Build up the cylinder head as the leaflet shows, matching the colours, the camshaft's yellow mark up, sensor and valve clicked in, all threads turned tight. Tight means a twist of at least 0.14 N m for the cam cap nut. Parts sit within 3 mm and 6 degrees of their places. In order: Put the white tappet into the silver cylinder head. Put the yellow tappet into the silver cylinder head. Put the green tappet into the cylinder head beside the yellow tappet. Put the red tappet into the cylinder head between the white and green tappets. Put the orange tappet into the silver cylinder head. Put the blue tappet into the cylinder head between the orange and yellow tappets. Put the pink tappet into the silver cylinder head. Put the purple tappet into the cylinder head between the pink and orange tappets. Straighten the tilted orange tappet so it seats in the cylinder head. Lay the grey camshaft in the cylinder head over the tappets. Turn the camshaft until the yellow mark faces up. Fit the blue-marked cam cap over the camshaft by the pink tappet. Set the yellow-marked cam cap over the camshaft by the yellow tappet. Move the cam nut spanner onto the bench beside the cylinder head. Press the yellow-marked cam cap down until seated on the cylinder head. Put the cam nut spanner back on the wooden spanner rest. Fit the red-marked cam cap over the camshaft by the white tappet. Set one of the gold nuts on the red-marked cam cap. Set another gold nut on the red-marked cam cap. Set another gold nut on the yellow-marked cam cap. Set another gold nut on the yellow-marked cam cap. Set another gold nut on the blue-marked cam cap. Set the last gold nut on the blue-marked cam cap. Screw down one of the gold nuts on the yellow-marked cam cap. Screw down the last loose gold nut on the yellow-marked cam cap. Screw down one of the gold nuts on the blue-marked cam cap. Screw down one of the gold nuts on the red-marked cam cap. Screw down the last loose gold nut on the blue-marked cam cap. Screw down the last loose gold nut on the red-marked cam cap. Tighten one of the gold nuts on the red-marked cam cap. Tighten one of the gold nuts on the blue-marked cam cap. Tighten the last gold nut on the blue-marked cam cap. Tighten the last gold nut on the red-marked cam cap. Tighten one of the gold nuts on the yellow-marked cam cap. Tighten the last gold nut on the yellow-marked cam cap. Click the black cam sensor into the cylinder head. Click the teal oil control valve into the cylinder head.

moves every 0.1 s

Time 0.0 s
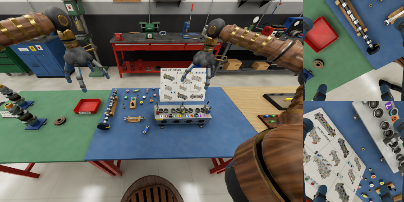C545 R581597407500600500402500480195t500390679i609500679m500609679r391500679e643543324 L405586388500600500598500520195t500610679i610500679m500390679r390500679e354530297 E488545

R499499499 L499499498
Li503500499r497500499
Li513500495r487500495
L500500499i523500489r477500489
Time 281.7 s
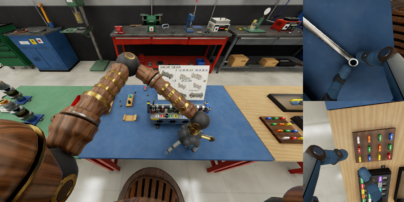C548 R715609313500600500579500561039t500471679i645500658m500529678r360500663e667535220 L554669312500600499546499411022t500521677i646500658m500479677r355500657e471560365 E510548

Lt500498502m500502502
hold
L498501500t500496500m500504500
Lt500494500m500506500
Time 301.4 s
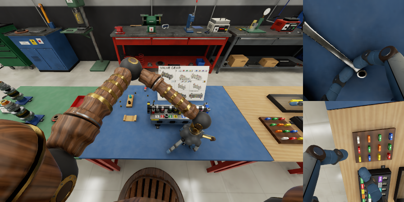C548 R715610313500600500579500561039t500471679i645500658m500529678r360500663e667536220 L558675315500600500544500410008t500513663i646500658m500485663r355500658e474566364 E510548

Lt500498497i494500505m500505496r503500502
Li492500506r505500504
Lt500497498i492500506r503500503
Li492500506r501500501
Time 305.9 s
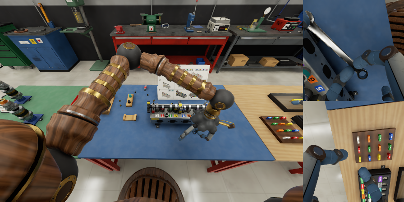C548 R715608313500600500579500561039t500471679i645500658m500529678r360500663e666535220 L568645320500600500535500406006t500513663i616500677m500487662r384500677e475550362 E510548

L486518493500511500500
L486518493500510500500
L488516494500509500500
L491511496500507499500
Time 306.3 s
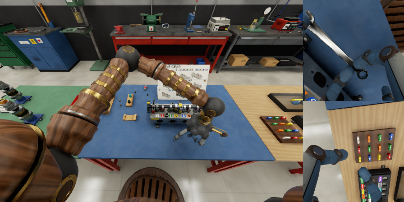C548 R715608313500600500579500561039t500471679i645500658m500529678r360500663e666535220 L562653318500600500520500402006t500513663i616500677m500487662r384500677e473554363 E510548

L493507496500505499500
L496504497500503500500
hold
hold
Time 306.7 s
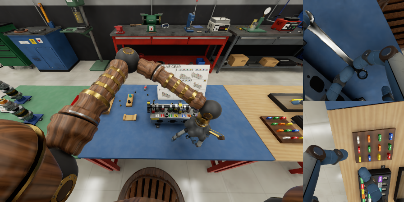C548 R715608313500600500579500561039t500471679i645500658m500529678r360500663e667535220 L561655317500600500515500401006t500513663i616500677m500487662r384500677e472555364 E510548

hold
Lm501504497
Lt500496497
Li501500499m501503498r499500500
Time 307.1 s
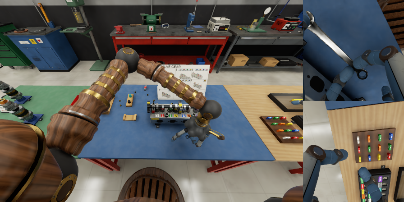C548 R715608313500600500579500561039t500471679i645500658m500529678r360500663e666535220 L561655317500600500515500401006t500513663i616500677m500487663r384500677e472555364 E510548

Lt500497497i503500499r497500499
Li505500498m501502498r495500498
Lt500497498i506500497r495500497
Li505500497r494500497
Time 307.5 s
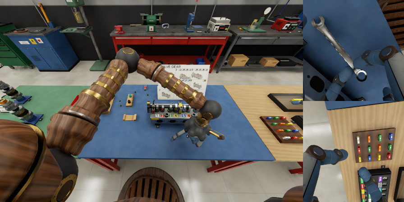C548 R715608313500600500579500561039t500471679i645500658m500529678r360500663e666535220 L561655317500600500515500401006t500512662i621500675m500487662r379500675e472555364 E510548

Lt500498498i505500497r495500497
Li505500498m499502499r495500498
L500496500i504500498r497500498
L501493500r497500498
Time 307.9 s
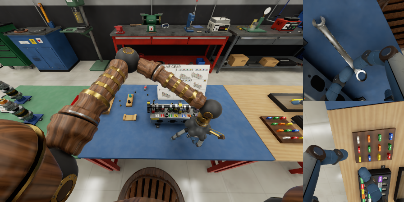C548 R715608313500600500579500561039t500471679i645500658m500529678r360500663e666535220 L561654317500600500515500401006t500512662i626500672m500486663r374500672e472555364 E510548

L502490500t500498499i501500499
L503488499i502500499e504492498
L505486500m500502498
L507485500m500502499r499500500
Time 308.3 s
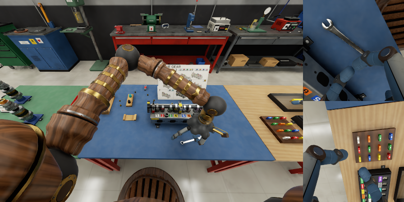C548 R715608313500600500579500561039t500471679i645500658m500529678r360500663e666535220 L563649317500600500515500401002t500510661i629500670m500489661r372500671e473552363 E510548

L507486500t500497502i518500487m500503502r482500487
L507487501
L508487501t500497501m500503501
L507489500t500499500i504500496m500502499
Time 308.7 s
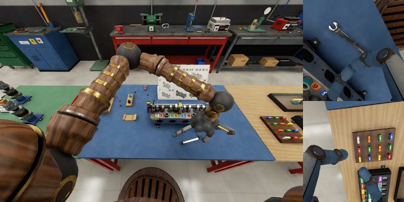C548 R715608313500600500579500561039t500471679i645500658m500529678r360500663e666535220 L567643318500600500515500401000t500508663i645500658m500491663r355500659e475550362 E510548

L505493500t500497498i498500502m500505497r503500503
L502496500t500498498i494500505m500504497r507500506
Li492500506
Li495500504r504500503
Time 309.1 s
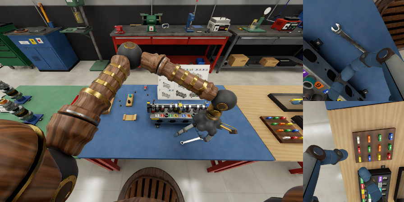C548 R715608313500600500579500561039t500471679i645500658m500529678r360500663e666535220 L568642318500600500515500401000t500508663i638500664m500492663r361500664e476549362 E510548

L499500499i497500503r502500501
L499505499t500502500i501500500m500499499r499500499
L499511499500499500500t500509500i505500496m500492500r495500496
L500518498500496500500t500513500i507500494m500487500r492500494
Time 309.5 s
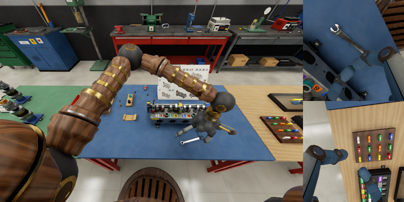C548 R715608313500600500579500561039t500471679i645500658m500529678r360500663e666535220 L569646318500600500517500401005t500513663i640500663m500488662r359500662e476551362 E510548

L500525497500494500500t500511500i505500496
L500532497500495500500i505500496e509519499
L500535498500496499500e508520499
L500533499r499500499e506518499
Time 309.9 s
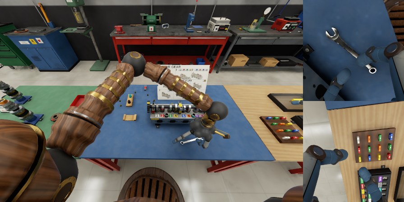C548 R715608313500600500579500561039t500471679i645500658m500529678r360500663e666535220 L569660317500600499524500403023t500522663i645500659m500479663r355500658e479559362 E510548

L499528499
L498520499i502500498
L499513499
L499507499
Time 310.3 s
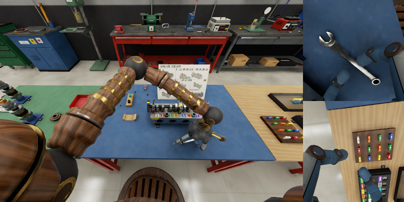C548 R715607313500600500579500561039t500471679i645500658m500529678r360500663e666534220 L569668317500600499524499403023t500522663i644500660m500479663r354500658e480564362 E510548

hold
Li503500497
hold
L499500500
L499503500501501500500
L498506499
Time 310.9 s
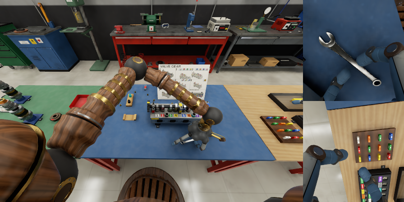C548 R715607313500600500579500561039t500471679i645500658m500529678r360500663e666534220 L569669318500600500523500403023t500522663i644500660m500479663r354500658e480564362 E510548

L499507499
L499506500
L499504500
L499501499
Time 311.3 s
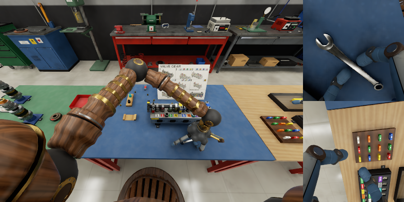C548 R715607313500600500579500561039t500471679i645500658m500529678r360500663e666534220 L569671318500600500523500403023t500521662i644500660m500479663r354500658e481566362 E510548

hold
hold
Lt500496500i502500498m500505500
hold
Lt500496500
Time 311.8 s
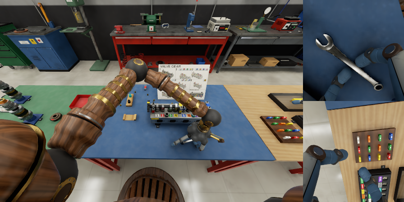C548 R715607313500600500579500561039t500471679i645500658m500529678r360500663e666534220 L569671318500600500523500403016t500518662i643500661m500482663r354500658e481566362 E510548

Lt500496500m500505500
Lt500496500m500505500
Lt500496500
Lt500496500m501500500
Lt500499499m500502498r501500501
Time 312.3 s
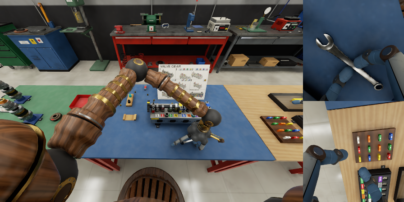C548 R715607313500600500579500561039t500471679i645500658m500529678r360500663e666534220 L569671318500600500523500403008t500514663i642500661m500486663r354500658e481566362 E510548

Lt500498498i501500499m500505496r504500504
Li498500502m500506496r507500506
Li497500503
Li497500503r505500504
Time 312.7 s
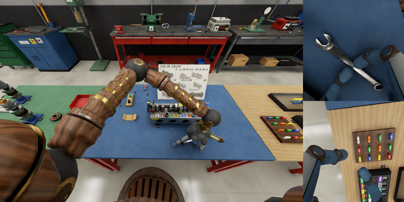C548 R715607313500600500579500561039t500471679i645500658m500529678r360500663e666535220 L569671318500600500523500403007t500514662i640500663m500487662r361500664e481566362 E510548

Li497500502m500504498
L499500499500501500500
L499499499i497500502r501500501
L499498499i494500504
